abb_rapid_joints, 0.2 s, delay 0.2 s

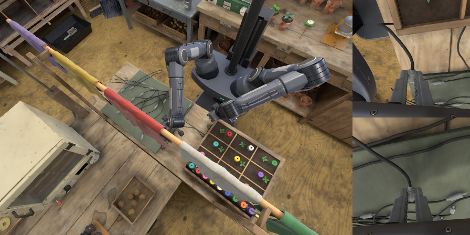R joints -16 58 6 70 -51 81 138, 560 -139 48, -2 -49 -87, 100 -9 2, 11. L joints 9 22 29 111 -7 56 -82, 379 76 133, -12 -38 -92, 96 -27 -2, 11. Torso joints 510. Base. Camera 780 176 1018, -27 -26 -92, -59 80 -5
T_ROB_R: MoveAbsJ [-15.7,58.4,6.5,70.4,-50.9,81.1,138.0], vmax, fine, tool0;
T_ROB_R: g_MoveTo 10.7;
T_ROB_L: MoveAbsJ [8.9,22.0,28.5,110.5,-7.4,56.0,-81.7], vmax, fine, tool0;
T_ROB_L: g_MoveTo 10.6;
Set_torso [509.9];
Set_base [0.0,0.0,0.0];

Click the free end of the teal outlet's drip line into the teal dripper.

T_ROB_R: MoveAbsJ [-8.9,38.3,13.9,78.2,-39.6,78.2,132.0], vmax, fine, tool0;
T_ROB_R: g_MoveTo 0.0;
T_ROB_L: MoveAbsJ [5.5,1.5,32.5,114.6,-17.3,55.5,-88.0], vmax, fine, tool0;
T_ROB_L: g_MoveTo 0.3;
Set_torso [508.9];
